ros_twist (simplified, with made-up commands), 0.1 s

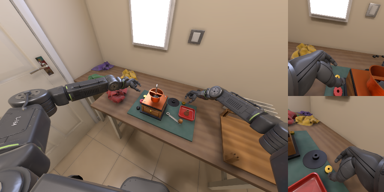R 659 -212 60, -11 42 -90, 97 25 0, 21, tips 13 16 104, 12 63 105, 5 36 62, -8 34 55, -18 33 50. L 629 135 150, 9 -74 -67, -99 -11 0, 26, tips 13 -12 104, 13 -65 105, 5 -37 62, -8 -34 55, -18 -33 50. Base. Camera 135 15 574, 70 12 -70, 18 -98 0

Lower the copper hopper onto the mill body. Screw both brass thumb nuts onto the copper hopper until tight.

right_twist: {linear: {x: 0.000, y: 0.000, z: 0.000}, angular: {x: 0.00, y: 0.00, z: 0.00}}
right_gripper: {position: 0.021}
right_thumb: {thumb_x: 0.000, thumb_y: 0.000, thumb_z: 0.000}
right_index: {index_x: 0.000, index_y: 0.000, index_z: 0.000}
right_middle: {middle_x: 0.000, middle_y: 0.000, middle_z: 0.000}
right_ring: {ring_x: 0.000, ring_y: 0.000, ring_z: 0.000}
right_little: {little_x: 0.000, little_y: 0.000, little_z: 0.000}
left_twist: {linear: {x: 0.101, y: -0.014, z: -0.075}, angular: {x: 0.77, y: 0.11, z: -0.25}}
left_gripper: {position: 0.022}
left_thumb: {thumb_x: 0.000, thumb_y: -0.019, thumb_z: 0.000}
left_index: {index_x: 0.000, index_y: 0.000, index_z: 0.000}
left_middle: {middle_x: 0.000, middle_y: 0.000, middle_z: 0.000}
left_ring: {ring_x: 0.000, ring_y: 0.000, ring_z: 0.000}
left_little: {little_x: -0.009, little_y: 0.000, little_z: 0.006}
cmd_vel: {linear: {x: 0.000, y: 0.000}, angular: {z: 0.00}}
